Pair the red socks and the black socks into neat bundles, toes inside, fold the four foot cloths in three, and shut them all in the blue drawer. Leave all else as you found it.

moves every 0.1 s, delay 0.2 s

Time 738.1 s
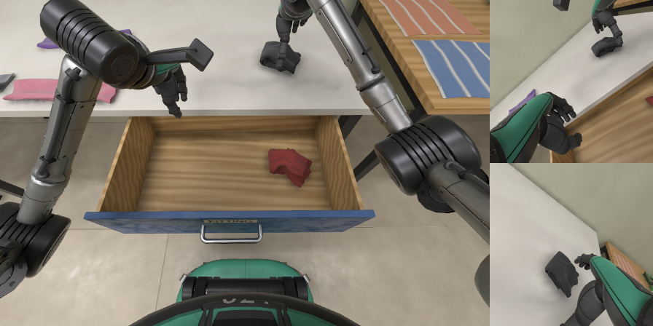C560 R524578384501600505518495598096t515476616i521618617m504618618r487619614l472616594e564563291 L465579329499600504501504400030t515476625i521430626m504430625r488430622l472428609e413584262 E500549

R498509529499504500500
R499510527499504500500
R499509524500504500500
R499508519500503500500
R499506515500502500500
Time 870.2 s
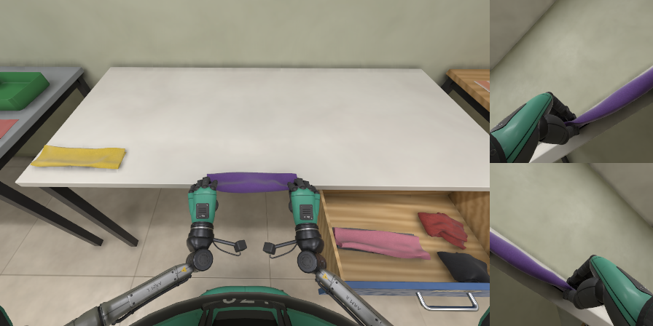C552 R537635333499554584499416554000t515535626i521550626m503551627r488547622l472549610e583599215 L476636333499554584500584446000t515462625i522448626m501449627r488453622l472451609e414598232 E500549

R500488503488500500500 L500488503488500499500
R501488503487501500500 L500487504487500499500i496525488
R501486504487501500500 L500486505486500500500
R500486505487500500500 L499487505486500500500
R500487506486499500500 L500488505485500500500
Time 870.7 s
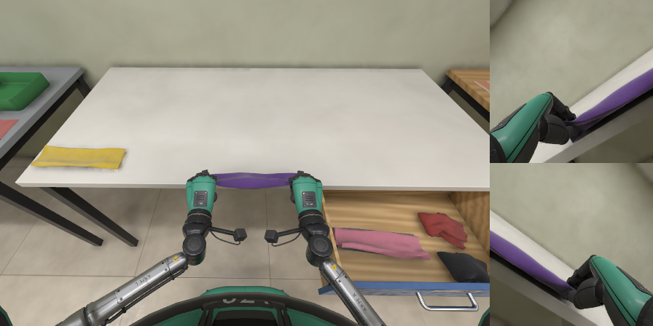C552 R538629335500572569501431572000t515535626i521550626m503551627r488547622l472549610e573599207 L476630334499572569501569428000t515462625i522448626m501449627r488453622l472451609e411597230 E500549

R500489506484499500500 L500488506484500500500
R500489505483500500500 L501487506484500500500
R500489503483500500500 L500488504484500500500
R499489502483499500500 L499488502484500500500e497497521
R499489501484499500500 L499488502485500500500
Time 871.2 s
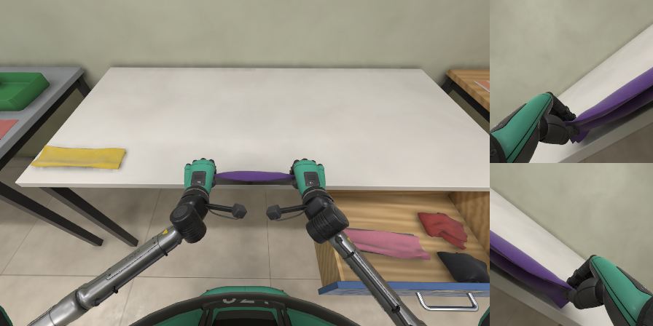C552 R537623336500588547500453588000t515535626i521550626m503550627r488547622l472549610e585599220 L475625336499589546501546411000t515462625i522448626m501449627r488453622l472451609e410596236 E500549

R500489501485500500500 L500489501485501500500
R501490500486500500500 L501489500486501500500
R500490499487500500500 L501489499487500500500
R500491499489500499500t506544476 L500491499488500500500
R500493500491500500500 L500493499490500500500
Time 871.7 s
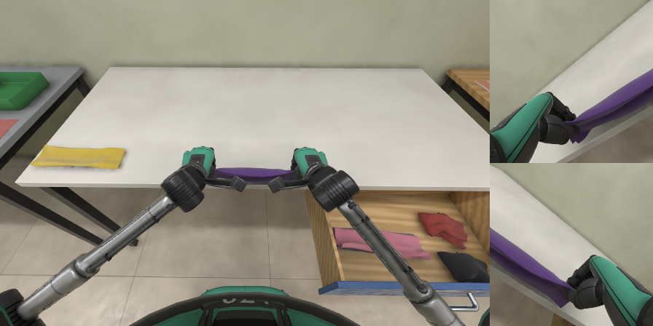C552 R537619336500597525500475597000t515535626i521550626m503550627r488547622l472549610e587599233 L475620335499597525501525403000t515462625i522448626m501449627r488453622l472451609e411595245 E500549

R501494500492500500500 L500494500492500500500
R501496499495500500500 L500496500
hold
hold
R500500500
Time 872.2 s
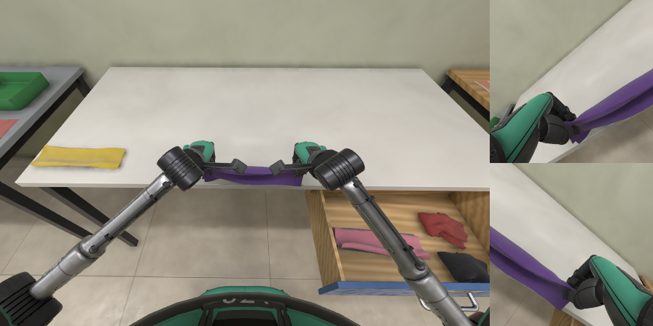C552 R537617335500599514500486599000t515535626i521550626m503550627r488547622l472549610e586599238 L475618334499599514501514401000t515462625i522448626m501449627r488453622l472451609e413595250 E500549

hold
hold
hold
hold
hold
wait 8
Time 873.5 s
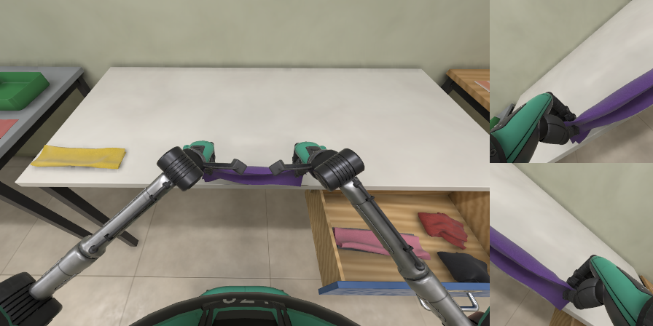C552 R537617335500599514500486599000t515535626i521550626m503550627r488547622l472549610e586599238 L475618334499599514501514401000t515462625i522448626m501449627r488453622l472451609e413595250 E500549

hold
hold
hold
hold
hold
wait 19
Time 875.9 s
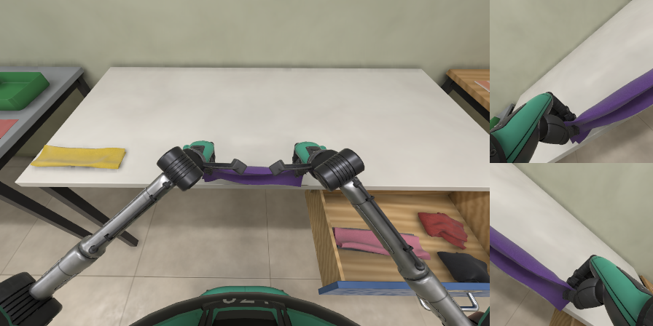C552 R537617335500599514500486599000t515535626i521550626m503550627r488547622l472549610e586599238 L475618334499599514501514401000t515462625i522448626m501449627r488453622l472451609e413595250 E500549

hold
hold
hold
hold
hold
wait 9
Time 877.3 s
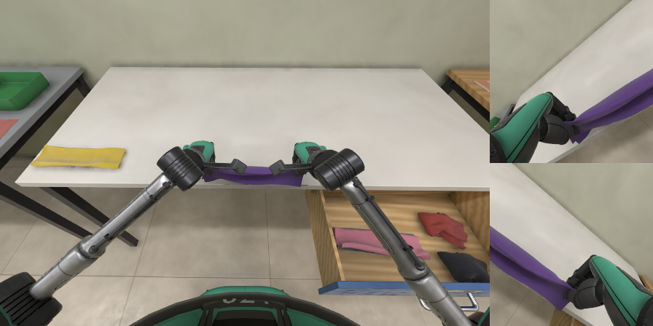C552 R537617335500599514500486599000t515535626i521550626m503550627r488547622l472549610e586599238 L475618334499599514501514401000t515462625i522448626m501449627r488453622l472451609e413595250 E500549

hold
hold
hold
hold
hold
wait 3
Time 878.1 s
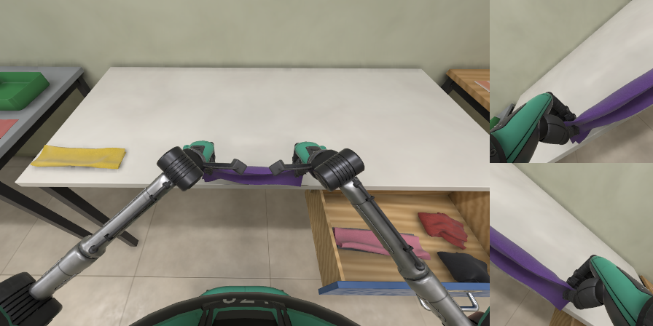C552 R537617335500599514500486599000t515535626i521550626m503550627r488547622l472549610e586599238 L475618334499599514501514401000t515462625i522448626m501449627r488453622l472451609e413595250 E500549

hold
hold
hold
hold
hold
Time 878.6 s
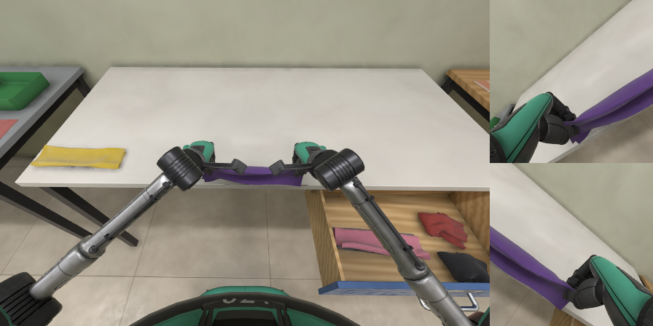C552 R537617335500599514500486599000t515535626i521550626m503550627r488547622l472549610e586599238 L475618334499599514501514401000t515462625i522448626m501449627r488453622l472451609e413595250 E500549

hold
hold
hold
hold
hold
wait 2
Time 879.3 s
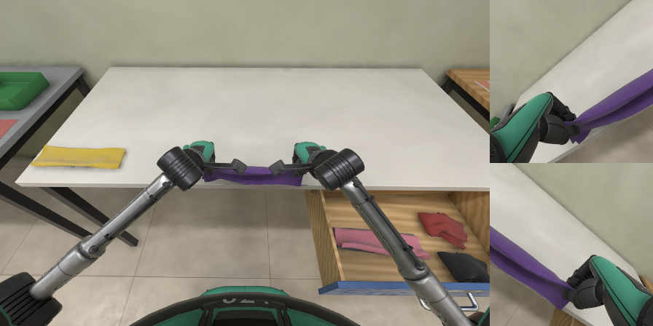C552 R537617335500599514500486599000t515535626i521550626m503550627r488547622l472549610e586599238 L475618334499599514501514401000t515462625i522448626m501449627r488453622l472451609e413595250 E500549

hold
hold
hold
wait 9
B499498500
B498493500
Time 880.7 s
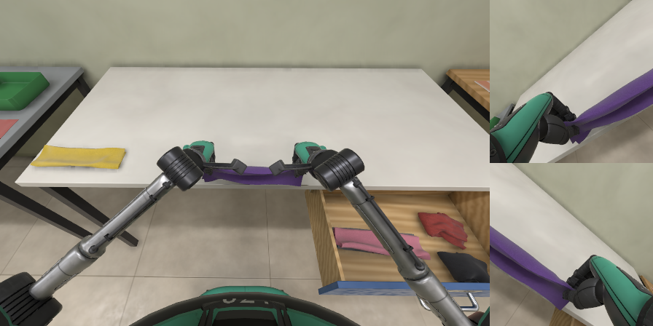C552 R537617335500599514500486599000t515535626i521550626m503550627r488547622l472549610e586599238 L475618334499599514501514401000t515462625i522448626m501449627r488453622l472451609e413595250 E500549

B497487500
B496482500
B494477500
B492471500
B491466500
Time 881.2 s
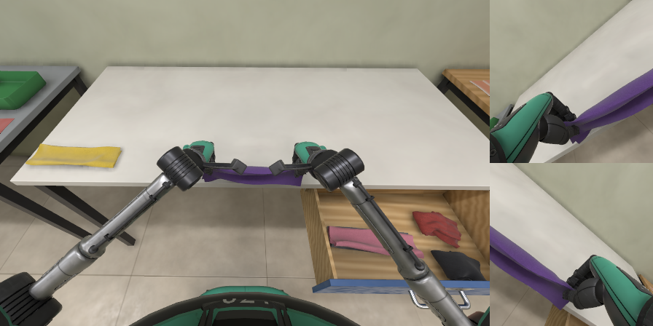C552 R538617335500599514500486599000t515535626i521550626m503550627r488547622l472549610e586599238 L475618334500599514501514401000t515462625i522448626m501449627r488453622l472451609e413595249 E500549

B491463500
B490459500
B488455500
B487452500
B487449500
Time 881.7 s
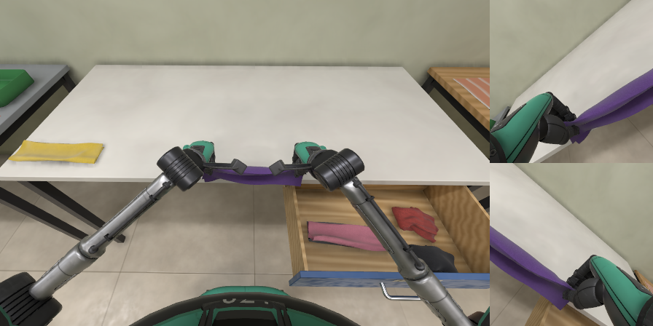C552 R538617335500599514500486599000t516535626i521550626m503550627r488547622l472549610e587599238 L475618334500599514501514401000t515462625i522448626m501449627r488453622l472451609e413595249 E500549

B487447500
B486446500
B486446500
B486445500
B486445500
